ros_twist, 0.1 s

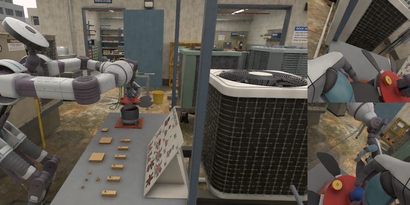R 726 139 236, 1 0 -100, 5 100 0, 35, tips 21 30 153, 33 86 154, 9 85 155. L 742 298 183, -30 -83 -47, -92 13 36, 46, tips 22 -13 153, 21 -101 155, 8 -56 79. Base. Camera 752 -1294 637, 10 94 -31, 99 -10 2

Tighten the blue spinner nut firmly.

right_twist: {linear: {x: 0.000, y: 0.000, z: 0.000}, angular: {x: -0.03, y: -0.02, z: 1.77}}
right_gripper: {position: 0.035}
right_thumb: {thumb_x: 0.000, thumb_y: 0.000, thumb_z: 0.000}
right_index: {index_x: 0.000, index_y: 0.000, index_z: 0.000}
right_middle: {middle_x: 0.000, middle_y: 0.000, middle_z: 0.000}
left_twist: {linear: {x: 0.000, y: 0.000, z: 0.000}, angular: {x: 0.00, y: 0.00, z: 0.00}}
left_gripper: {position: 0.031}
left_thumb: {thumb_x: 0.000, thumb_y: 0.000, thumb_z: 0.000}
left_index: {index_x: 0.000, index_y: 0.000, index_z: 0.000}
left_middle: {middle_x: 0.000, middle_y: 0.000, middle_z: 0.000}
cmd_vel: {linear: {x: 0.000, y: 0.000}, angular: {z: 0.00}}
